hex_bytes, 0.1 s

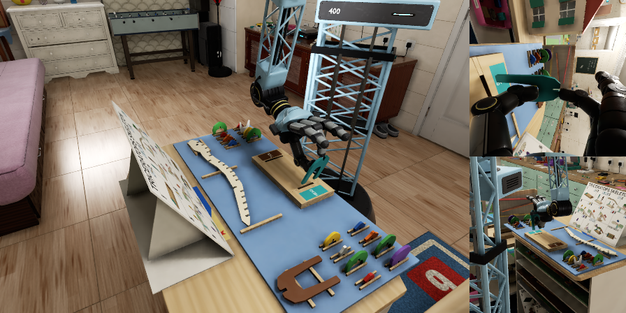R 216 421 605, 43 36 -83, 10 -93 -36, 33, tips 0 -28 158, 30 95 176, 0 29 160, -30 96 175. Base. Camera 1348, 0 56 83, 100 1 0

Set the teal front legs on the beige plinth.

8047F4808800800800E00800800800800800800800800800800800800800800800
